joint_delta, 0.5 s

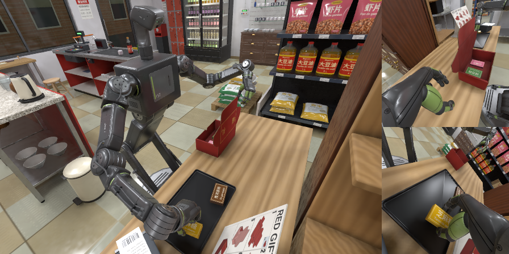R joints 45 46 -28 56 88 -98 -107, 491 -392 850, 11 2 -99, -19 98 0, 40, tips 15 17 124, 24 72 125, 7 72 125, -10 40 59, -21 39 54. L joints 10 52 17 98 94 -99 -20, 380 367 966, -26 -33 -91, -78 62 -1, 44, tips 15 -17 124, 23 -76 126, 6 -76 125, -10 -40 66, -21 -39 60. Torso joints 436. Base. Camera 722 -636 1477, -49 67 -56, 83 56 -7

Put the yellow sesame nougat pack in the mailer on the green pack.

R403544550843554517772485t500512499i499495499m500494498r500501497l500501498 L501500499499500500500500t500499500i500500500m500500500r500500500l500500499 B500500500
